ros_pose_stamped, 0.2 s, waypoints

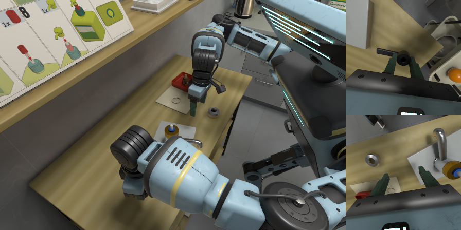R 467 -106 139, 1 0 -100, 50 86 1, 79. L 649 236 129, 0 0 -100, 12 99 0, 33. Base. Camera 559 495 698, 1 -70 -71, -100 -2 0
right_pose: {position: {x: 0.4668, y: -0.1060, z: 0.1388}, orientation: {x: 0.260, y: 0.966, z: 0.003, w: 0.002}}
right_gripper: {position: 0.0795}
left_pose: {position: {x: 0.6493, y: 0.2364, z: 0.1292}, orientation: {x: 0.060, y: 0.998, z: 0.001, w: 0.001}}
left_gripper: {position: 0.0327}
base: {forward: 0.0000, left: 0.0000, turn_left: 0.000}

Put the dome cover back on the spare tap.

right_pose: {position: {x: 0.4315, y: -0.1424, z: 0.1233}, orientation: {x: 0.183, y: 0.983, z: 0.000, w: 0.000}}
left_pose: {position: {x: 0.6492, y: 0.2361, z: 0.1301}, orientation: {x: 0.060, y: 0.998, z: 0.001, w: 0.001}}
left_gripper: {position: 0.0000}
base: {forward: 0.0000, left: -0.0001, turn_left: 0.000}
